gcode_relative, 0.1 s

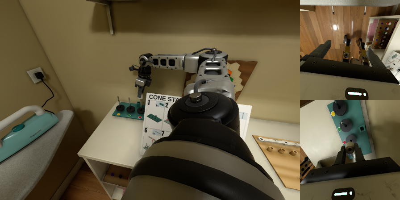R 364 -581 170, 21 2 -98, 10 -99 0, 26. L 340 147 309, 0 0 -100, 0 -100 0, 110. Base. Head -66 35. Camera 76 -80 535, 33 -74 -58, -91 -41 0

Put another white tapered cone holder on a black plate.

T1 G91 G1 X0.1 Y-0.2 Z-5.4 A0.0 B0.0 C0.0 S0.2
